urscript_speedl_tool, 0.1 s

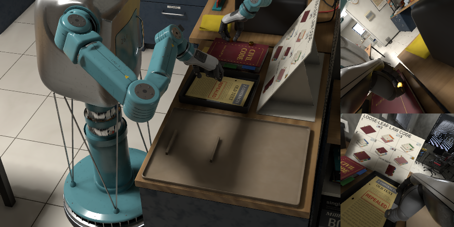R 75 1040 1470, 12 94 31, 93 0 -36, 37, tips 15 11 124, 15 82 126, 6 43 74. L 181 1096 1803, -1 100 0, 93 0 -36, 10, tips 16 -35 124, 24 -60 125, 6 -59 124. Base. Camera 1143, -3 63 78, 100 5 0

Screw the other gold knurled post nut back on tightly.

speedl(in_tool([0.000, 0.000, 0.000, 0.00, 0.00, 0.00]), a=5) # right
rq_move(158) # right
set_thumb([0.000, 0.000, 0.000]) # right
set_index([0.000, 0.000, 0.000]) # right
set_middle([0.000, 0.000, 0.000]) # right
speedl(in_tool([0.005, 0.004, -0.002, -0.01, -0.07, -0.90]), a=5) # left
rq_move(255) # left
set_thumb([-0.010, 0.060, 0.020]) # left
set_index([0.012, -0.039, 0.011]) # left
set_middle([0.001, -0.027, 0.015]) # left
set_base([0.000, 0.000, 0.00])
